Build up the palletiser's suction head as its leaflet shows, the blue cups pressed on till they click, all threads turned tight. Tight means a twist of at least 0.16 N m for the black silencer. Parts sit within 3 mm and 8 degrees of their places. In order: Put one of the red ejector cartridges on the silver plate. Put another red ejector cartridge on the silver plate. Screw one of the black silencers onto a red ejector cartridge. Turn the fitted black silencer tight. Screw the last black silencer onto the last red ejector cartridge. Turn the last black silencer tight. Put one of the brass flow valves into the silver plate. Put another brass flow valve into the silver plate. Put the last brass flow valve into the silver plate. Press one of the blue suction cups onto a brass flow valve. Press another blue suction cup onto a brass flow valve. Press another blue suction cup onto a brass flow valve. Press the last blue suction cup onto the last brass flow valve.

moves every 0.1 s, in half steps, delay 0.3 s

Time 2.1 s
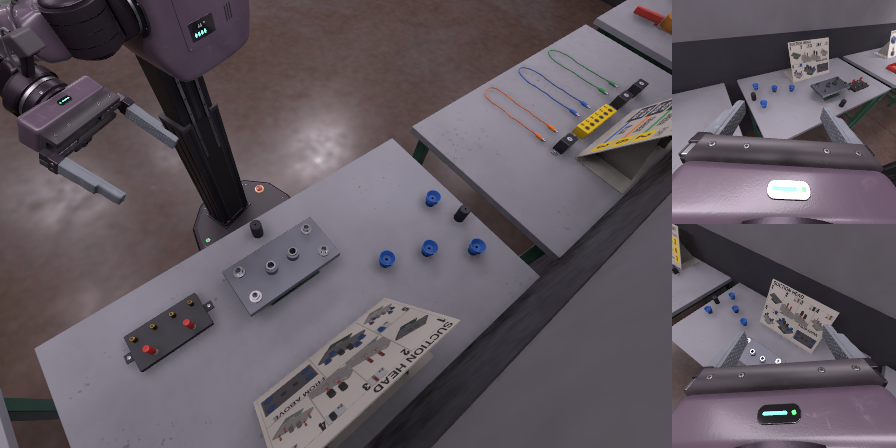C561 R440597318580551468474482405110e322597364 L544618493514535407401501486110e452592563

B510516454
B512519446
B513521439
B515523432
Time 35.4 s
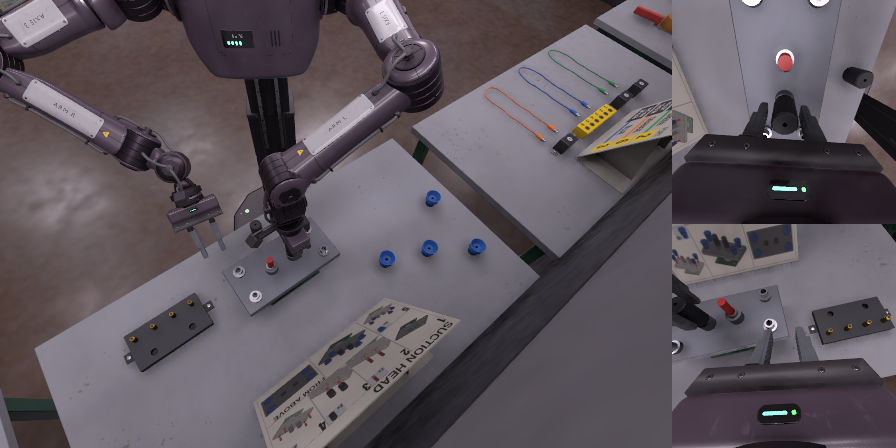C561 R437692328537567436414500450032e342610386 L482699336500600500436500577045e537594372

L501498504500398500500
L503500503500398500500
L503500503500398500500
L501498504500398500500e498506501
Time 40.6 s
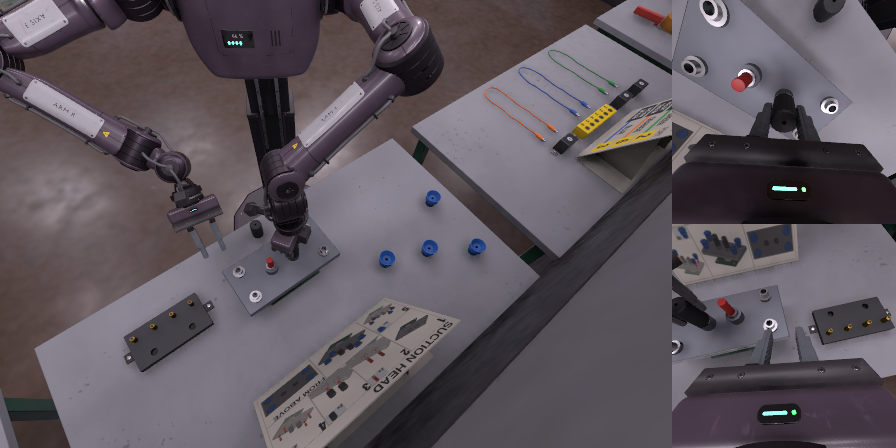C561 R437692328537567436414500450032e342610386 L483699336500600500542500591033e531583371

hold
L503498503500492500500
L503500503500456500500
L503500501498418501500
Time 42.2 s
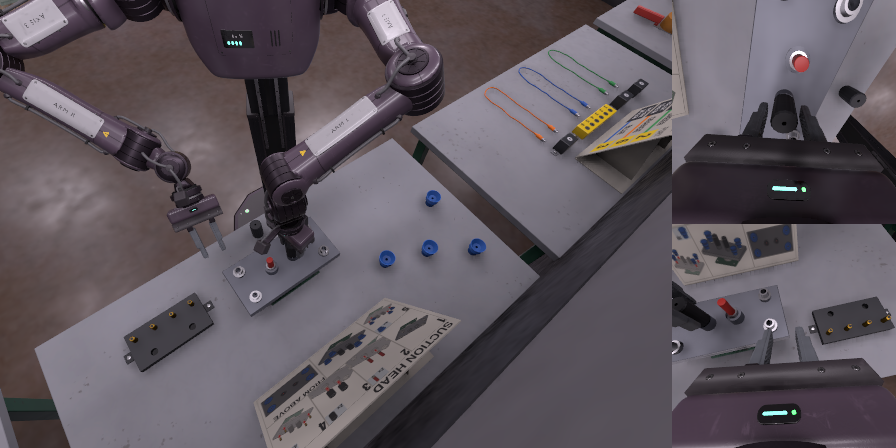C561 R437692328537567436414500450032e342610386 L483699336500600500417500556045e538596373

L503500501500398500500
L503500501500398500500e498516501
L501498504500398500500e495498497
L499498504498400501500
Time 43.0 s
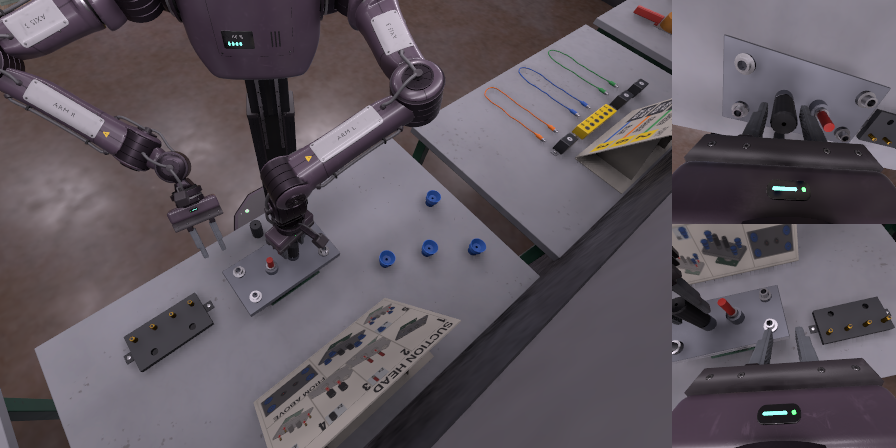C561 R437692328537567436414500450032e341610386 L482699336500600500443500418045e540604374

L501496502500398500500e495496497
L503500503500398500500
L501498502500398500500e492496496
L503500503500398500500
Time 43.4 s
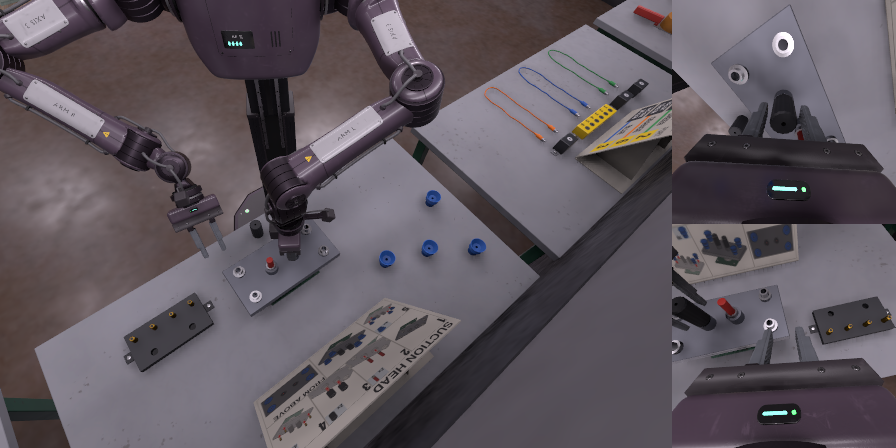C561 R437692328537567436414500450032e341610386 L482699336500600500517500401045e540604374

L501498502498398501500e497496499
L503500503500398500483
L501498502500398500500e499514503
L503500503500404500500
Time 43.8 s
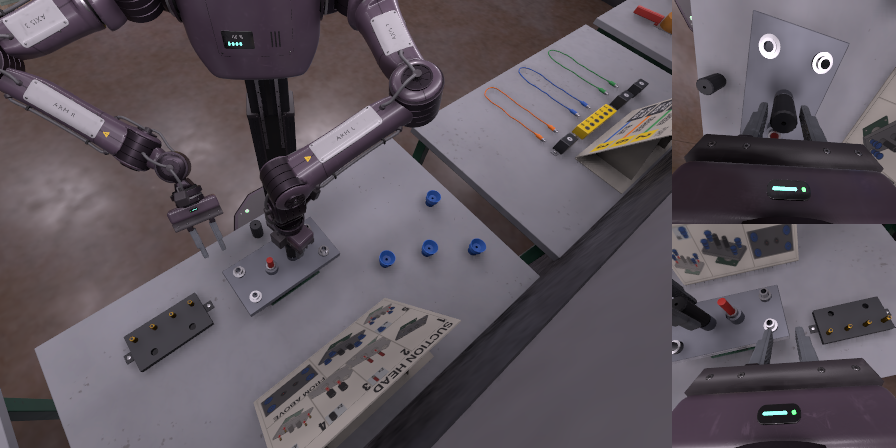C561 R437692328537567436414500450032e341610386 L482699336500600500582500442045e540604374

L503498503500442500500
L501498504500480500500
hold
hold
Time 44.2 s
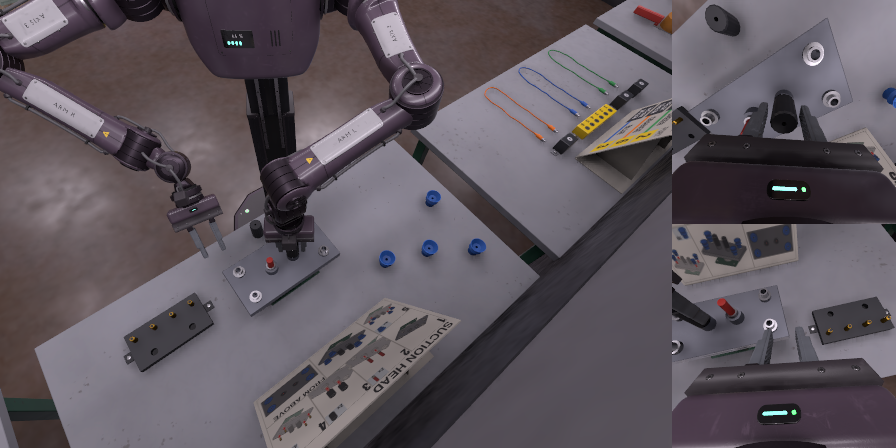C561 R437692328537567436414500450032e342610386 L482699336500600500599499514040e540606375

L503498503500500500494
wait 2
L501498504500544500500
L501498504500588500500e491476492
L501498504500602500500
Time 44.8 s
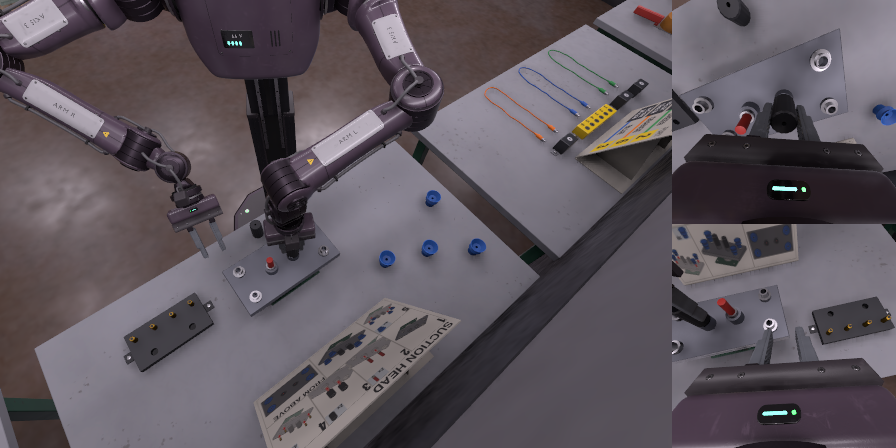C561 R437692328537567436414500450032e342610386 L482699336500600500597500523033e541607375

L501498504500602500500
L503498503500602500500
L503498503500602500500e490470495
L503498503500602500500
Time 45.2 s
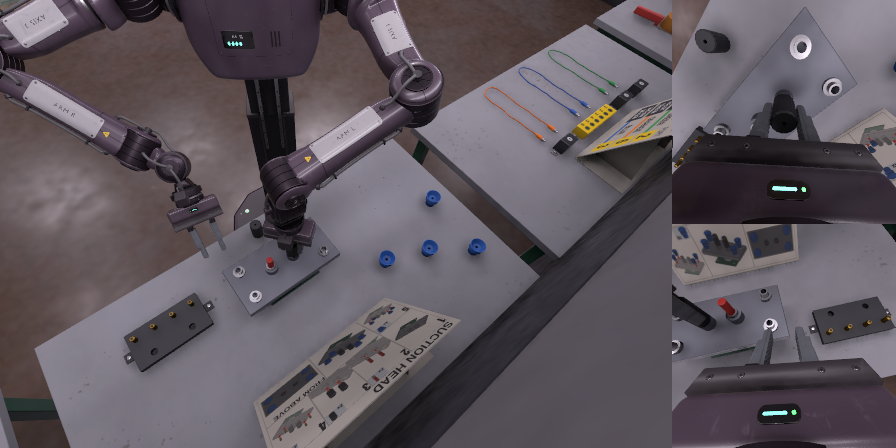C561 R437692328537567436414500450032e341610386 L482699336500600500596500472033e540603374

L503498503500602500500
L503498503500602500500
L503498503500602500500e484470495
L503498503500602500500
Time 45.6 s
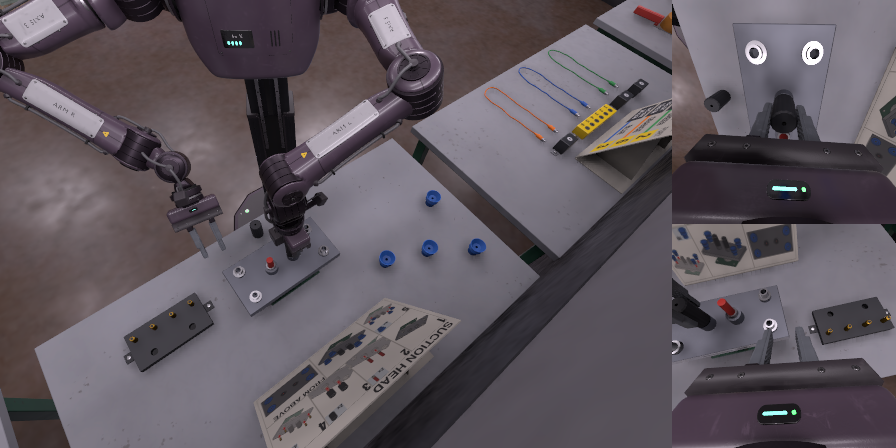C561 R437692328537567436414500450032e342610386 L482699336500600500548500412033e538598373

L503498503500602500500
L503498503500602500500e475472495
L503498503500602500500
L503498503499602498500
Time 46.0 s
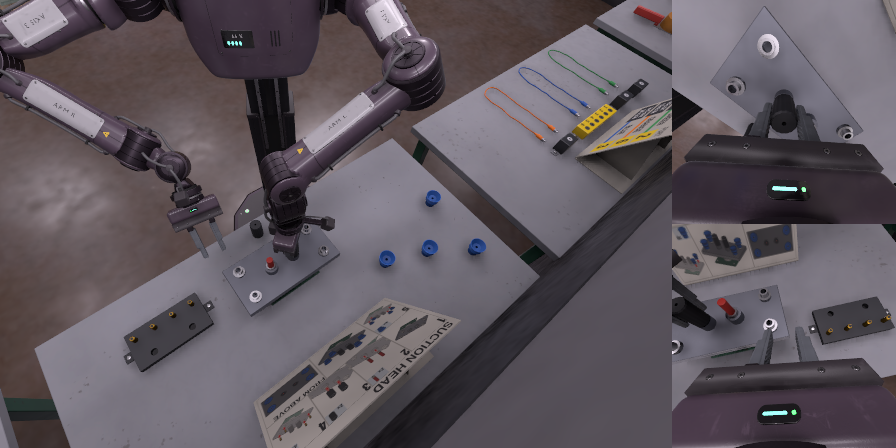C561 R437692328537567436414500450032e342610386 L482699336500600500472500404033e536591372

L503498503499602498500e482486497
L503498503500602500500e493502498
L503498503500602500500
L503498503499602498500e493502498
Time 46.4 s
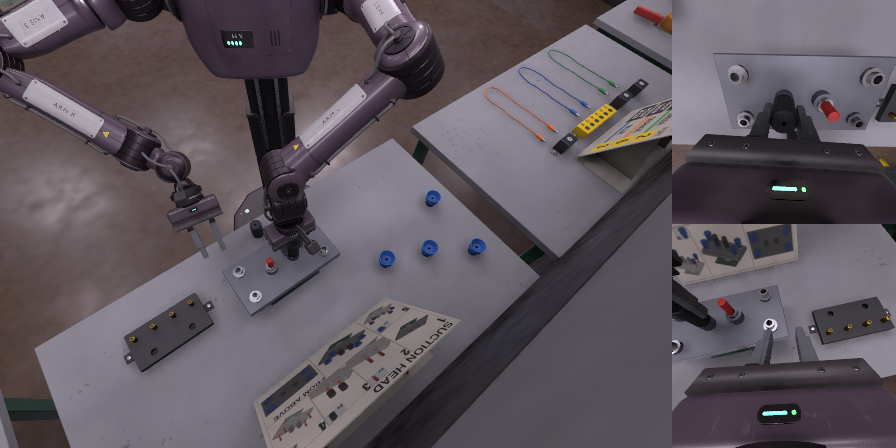C561 R437692328537567436414500450032e342610386 L482699336500600500413500451033e532585371

L503498501499602498500e497508499
L503498501500602500500e493504498
L503498501500602500500e493500498
L503498501499602498500e497504499
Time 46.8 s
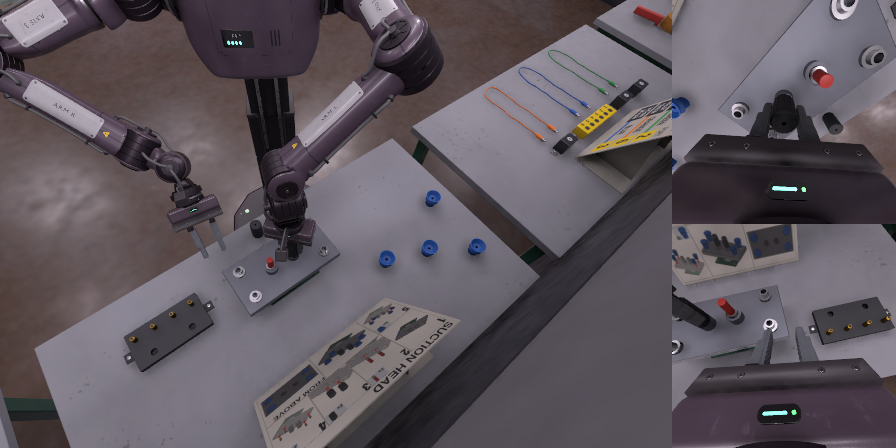C561 R437692328537567436414500450032e342610386 L482699336500600500404500527033e532584371

L503498503500602500500
L501498504500602500500e493502498
L501498504500602500500e497506499
L501498504500602500500e497504499
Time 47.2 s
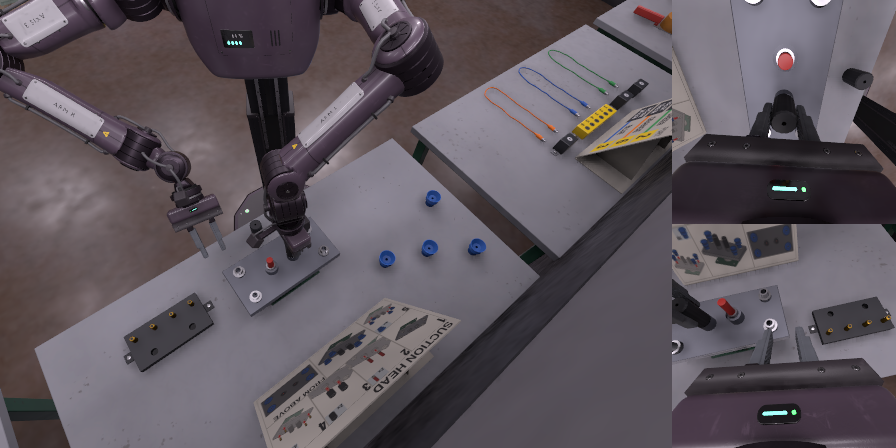C561 R437692328537567436414500450032e342610386 L482699336500600500451500587033e532585371

L501498504500602500512e497504499
L501498504500602500500
L501498504500596500500
L501498504500560500500
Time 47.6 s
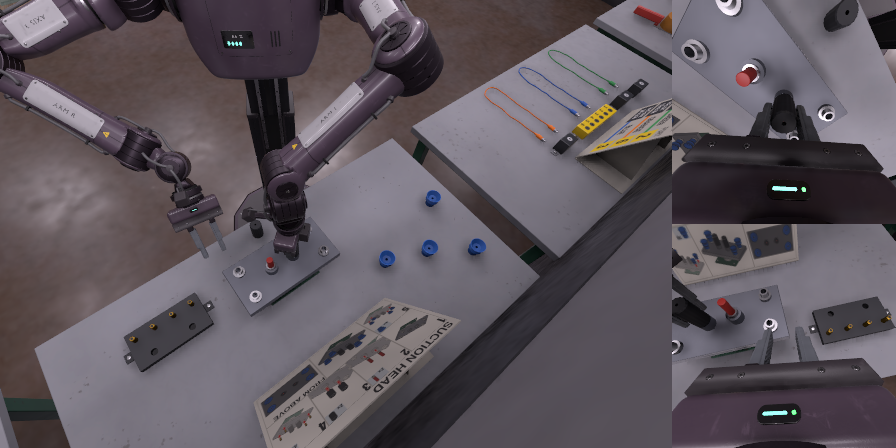C561 R437692328537567436414500450032e342610386 L482699336500600500526500597033e531584371

hold
L503500501500502500500
L503500501500494500500
L503500503500458500500
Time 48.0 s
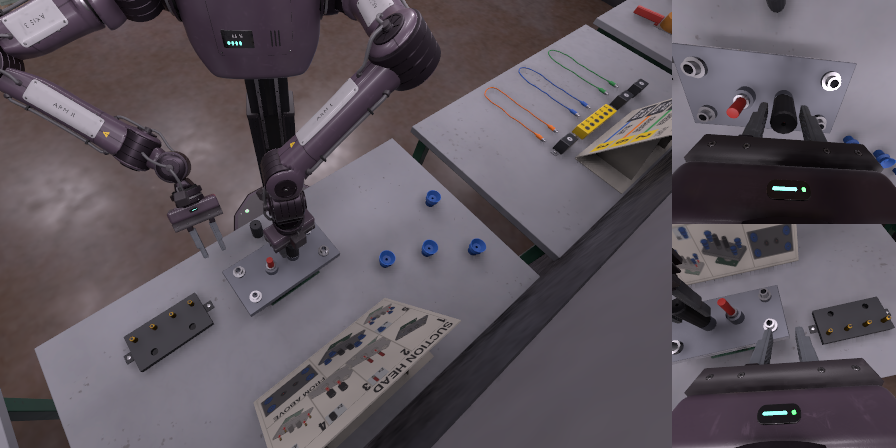C561 R437692328537567436414500450032e342610386 L482699336500600500579500562045e529581371

L503498503498418501500
L503498501498402501500
L501500504500400500500
L501500504500400500500
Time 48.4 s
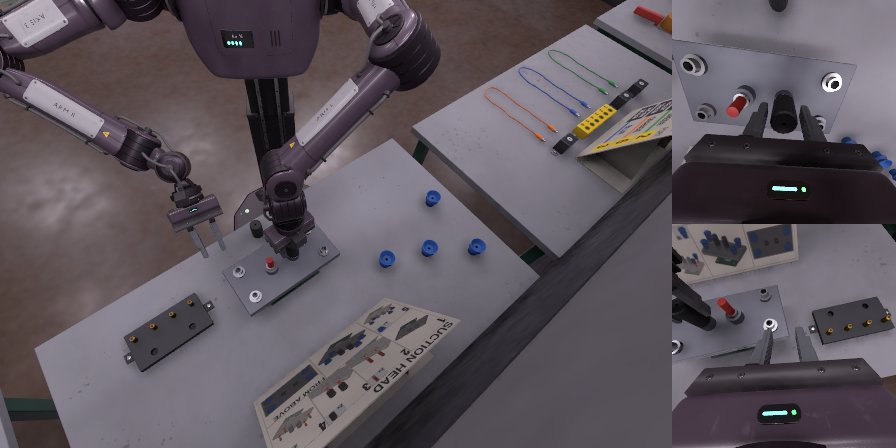C561 R437692328537567436414500450032e342610386 L482699336500600500571500571045e530582371

L501498502500400500500
L501498502500400500500
L503500503500400500500
L503500503500400500500
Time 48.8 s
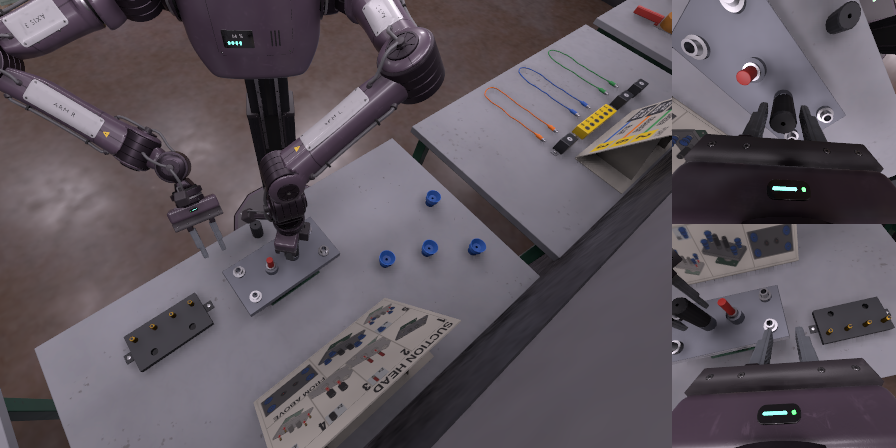C561 R437692328537567436414500450032e342610386 L482699336500600500502500600045e534589372

L503498501498400501500
L503498501498402501500
L501498504500402500500
L501500504500400500500
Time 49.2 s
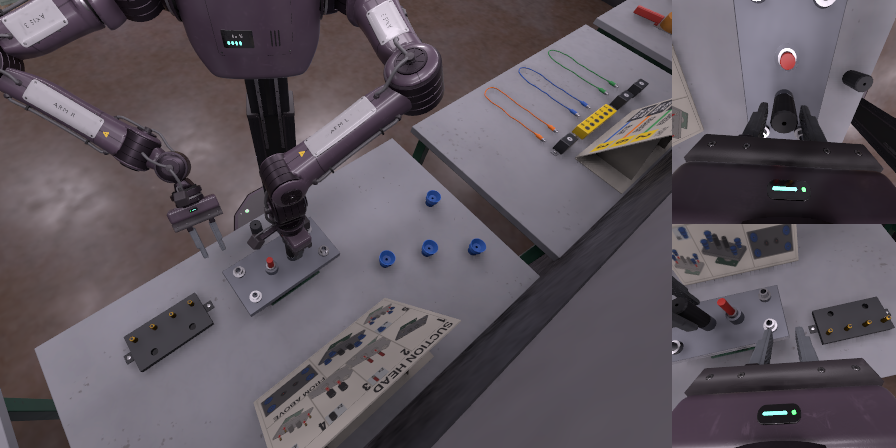C561 R437692328537567436414500450032e342610386 L482699336500600500432500574045e538596372

L501500502500400500483
L501498502500400500500e501518504
L501498504500406500500e495498497
L501500504500442500500
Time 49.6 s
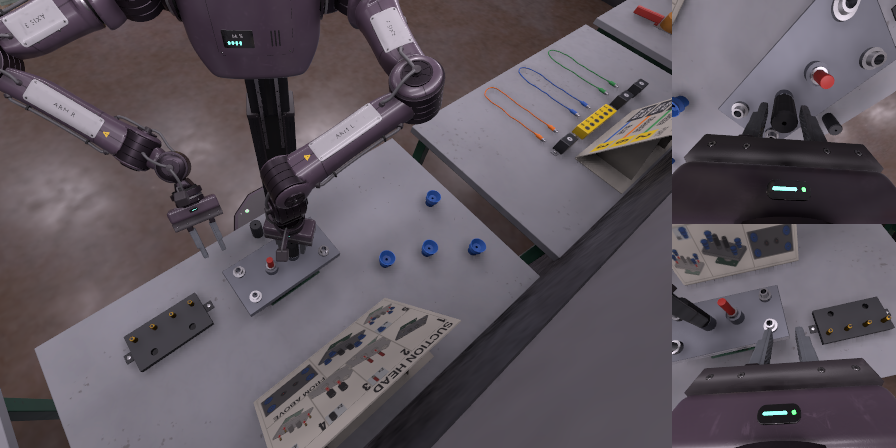C561 R437692328537567436414500450032e342610386 L482699336500600500400500506045e540602374

L501498502500488500500
L503498503500542500500
L503498503500586500500
L503498503500602500500e484470490
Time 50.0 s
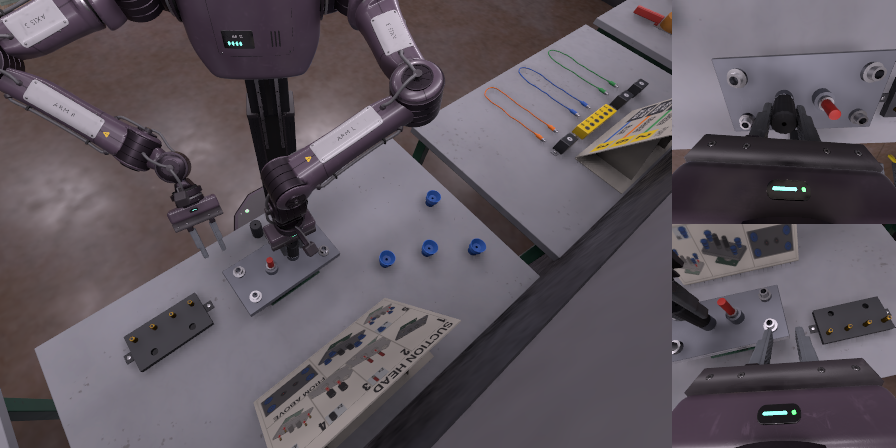C561 R437692328537567436414500450032e341610386 L482699336500600500416500446033e540604374

L503498503500604500500
L503498503499604498500
L503498503499606498500
L503498503500606500500
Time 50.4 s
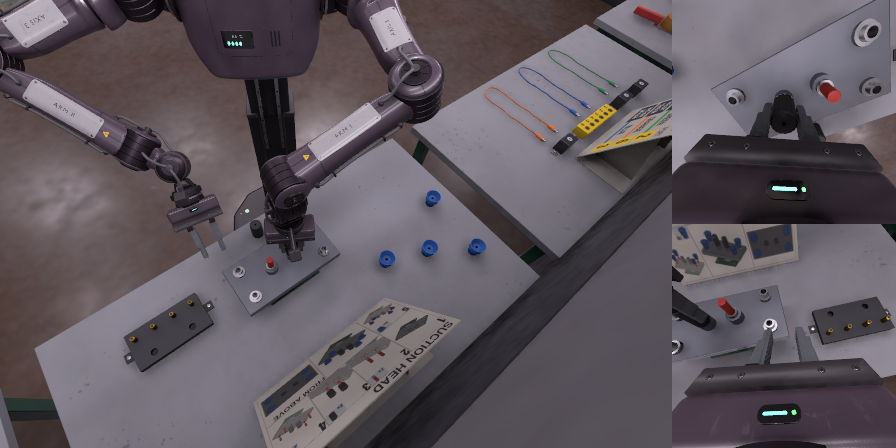C561 R437692328537567436414500450032e341610386 L482699336500600500400500495033e539600373

L503498503500604500500
L501498504500604500500
L501498504500604500500
L501498504500604500500
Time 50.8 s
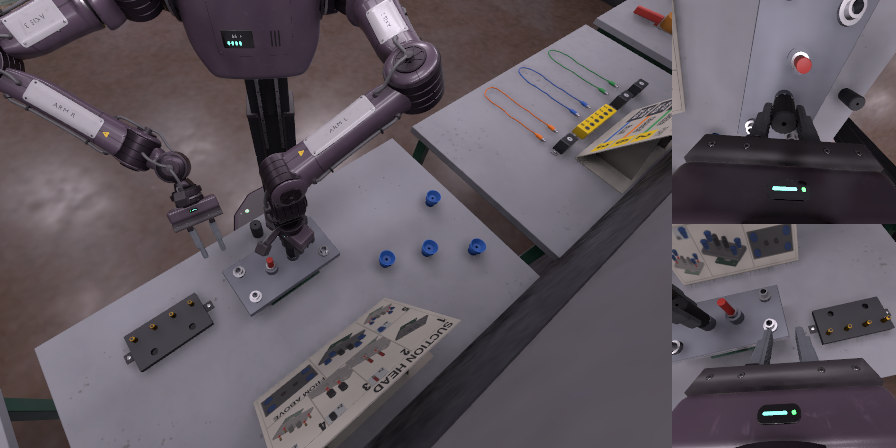C561 R437692328537567436414500450032e342610386 L482699336500600500427500569033e537593372

L501498504500602500500
L501498504500582500500
L501498504500560500500
L501498504500550500500
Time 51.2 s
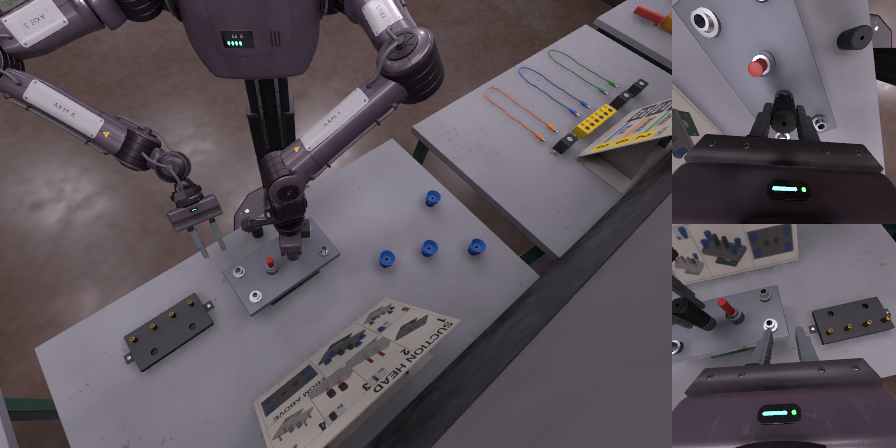C561 R437692328537567436414500450032e342610386 L482699336500600500497500600033e533587371

L503498503500544500500
L503498503500528500500
hold
hold
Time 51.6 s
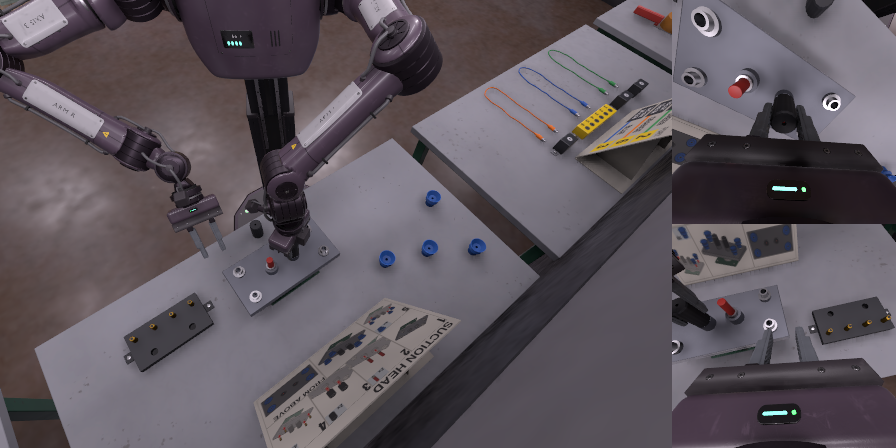C561 R437692328537567436414500450032e342610386 L482699336500600500546500589033e530583371

L503498503500502500513
hold
hold
hold
hold
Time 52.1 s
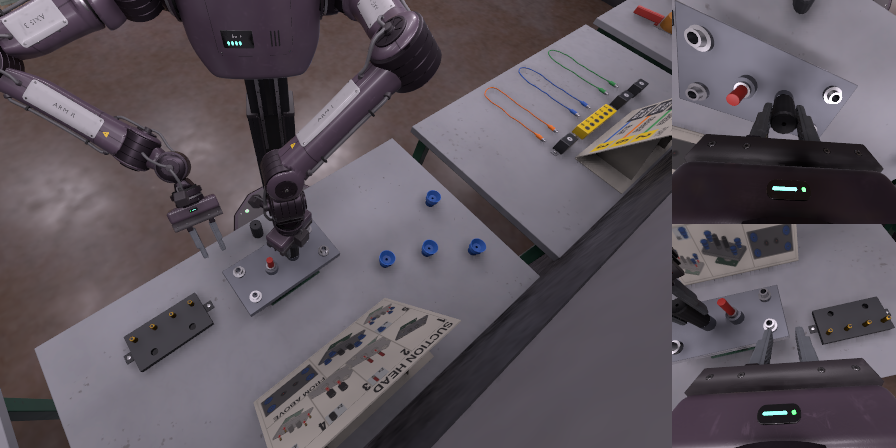C561 R437692328537567436414500450032e342610386 L482699336500600500556500583033e530582371

hold
hold
hold
hold
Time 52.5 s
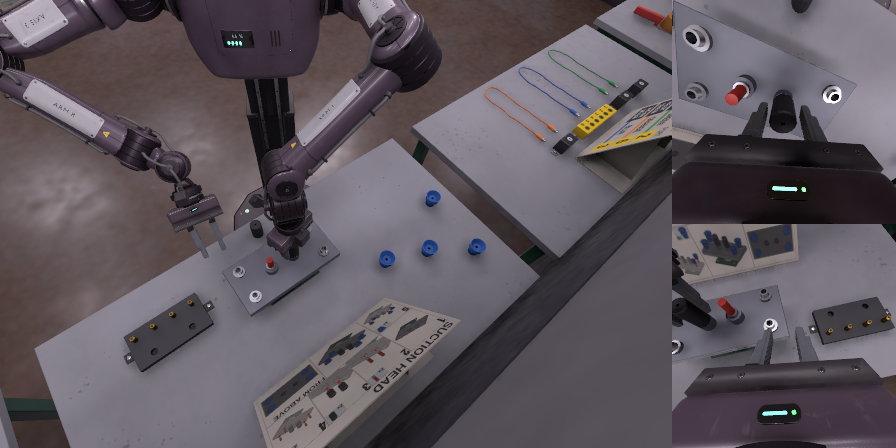C561 R437692328537567436414500450032e342610386 L483699336500600500556500583046e530582371

R509504514503492510524 L501472502
R514512525507484521500 L505444503500500500522
R520516536510476530500 L523426507497494499500
R524520543512470538500 L548426512496486499500
R525522545515466539500 L576452515489470499500
R525524545517464539500 L598486517483454499500
